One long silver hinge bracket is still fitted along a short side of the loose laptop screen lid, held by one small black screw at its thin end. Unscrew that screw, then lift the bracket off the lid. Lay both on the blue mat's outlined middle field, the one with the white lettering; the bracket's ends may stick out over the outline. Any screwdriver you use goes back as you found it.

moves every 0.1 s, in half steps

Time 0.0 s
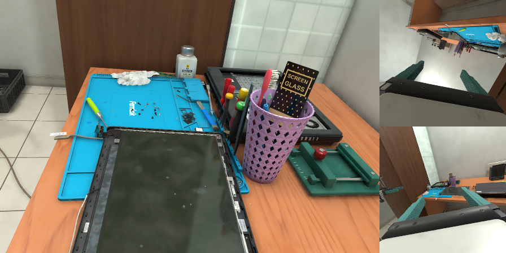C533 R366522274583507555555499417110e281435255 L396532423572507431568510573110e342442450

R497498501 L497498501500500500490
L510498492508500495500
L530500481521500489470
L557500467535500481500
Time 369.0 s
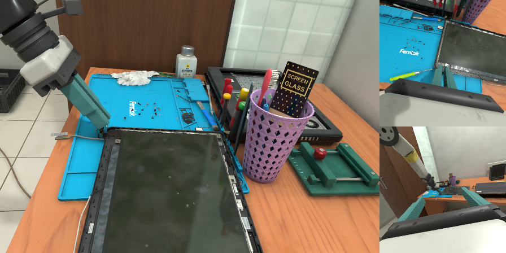C533 R365522274583507555555499417110e280435255 L468575363557582506510500401008e373454340

hold
hold
L497496501
L497494501
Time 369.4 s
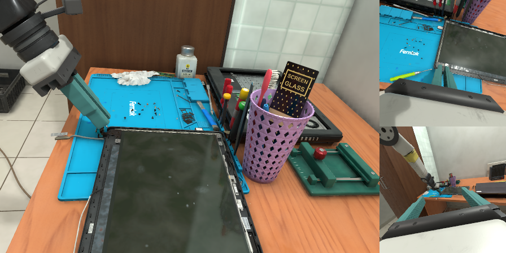C533 R365522274583507555555499417110e280435255 L468575363557582506510501401008e373454340

L497490501
L496486502
L496478502
L499474502
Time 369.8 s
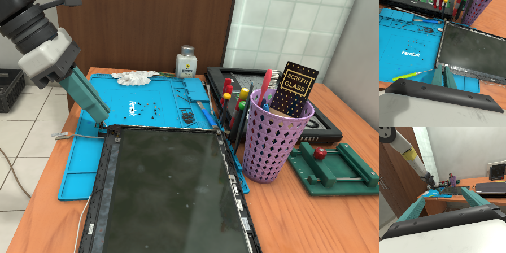C533 R365522274583507555555499417110e280435255 L468571363557582506510500400008e372451342

L498476499
L499480502
L499488502
hold
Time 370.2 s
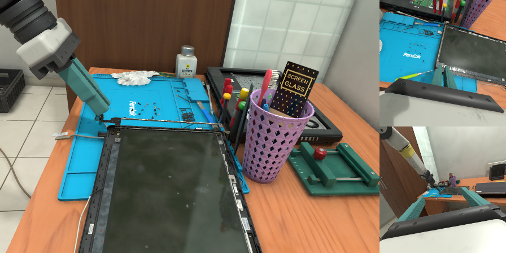C533 R365522274583507555555499417110e280435255 L468568363557582506510500400008e372447346

hold
hold
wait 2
L495500501
hold
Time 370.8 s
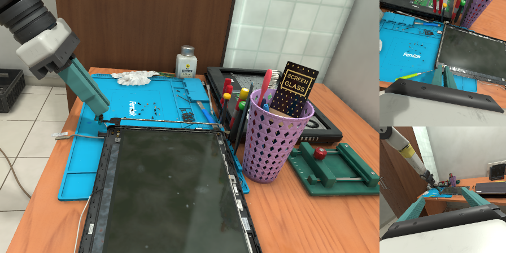C533 R365522274583507555555499417110e280435255 L468568363557582506510500400008e372447346

L497500501
hold
hold
L486498503
L475496511
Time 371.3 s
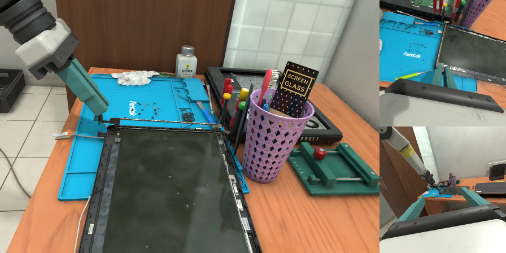C533 R365522274583507555555499417110e280435255 L467568363557582506510500400008e371447344

L468494522500502500500
L464496539500504500500e493500489
L472498558500508500500
L481500573500512500500
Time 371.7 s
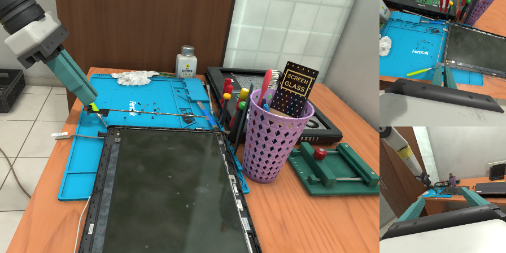C533 R365522274583507555555499417110e280435255 L460568371557582504506500400008e369447341

L486502581500512500500
L485500582501512498500
L483500581499512497500
L484500579498514499500
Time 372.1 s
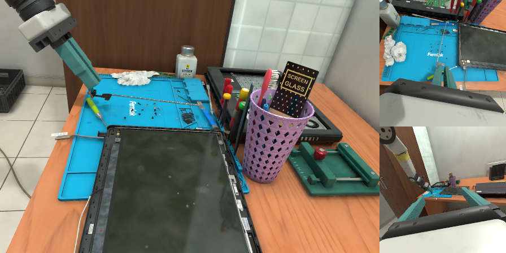C533 R365522274583507555555499417110e280435255 L457568389558581498497500400008e374449348

L487500579500514500500
L488504574500512500500
L490510555500508500500
L492518533500504500500
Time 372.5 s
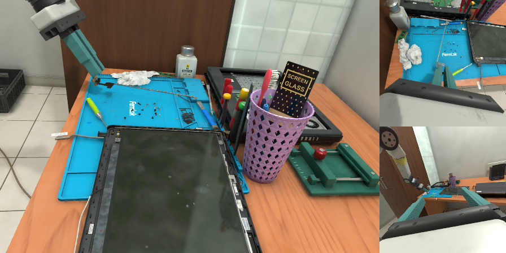C533 R365521274583507555555499417110e280435255 L455570404557582493488500401008e380452358

L495524516
L498526508
L497524501
L498520499
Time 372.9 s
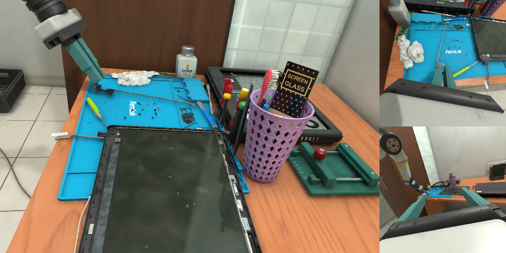C533 R366522274583507555555499417110e280435255 L455575406557582493487500401008e383457359

L498512499
L497506501
L497504501500502500500
hold
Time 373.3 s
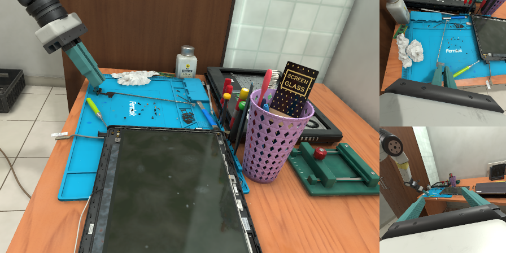C533 R365522274583507555555499417110e280435255 L455577406558581492487500401008e384458359

hold
hold
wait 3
L497502501500500504500
hold
